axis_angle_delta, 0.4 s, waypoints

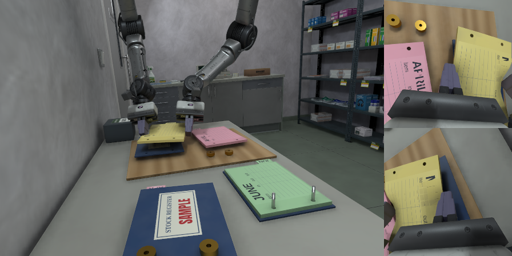R 86 -205 914, 65 0 -76, -14 -98 -12, 0. L 108 -51 911, 62 -18 -76, -14 -98 12, 0. Base. Camera 877 -82 1119, -97 5 -25, 7 99 -7

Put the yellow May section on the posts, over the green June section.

right position: 0.0 0.1 1.0; rotation: 0.96 -0.29 -0.01 0.3
left position: -0.1 -0.1 1.0; rotation: -0.90 -0.04 -0.43 0.2; gripper: 0.0
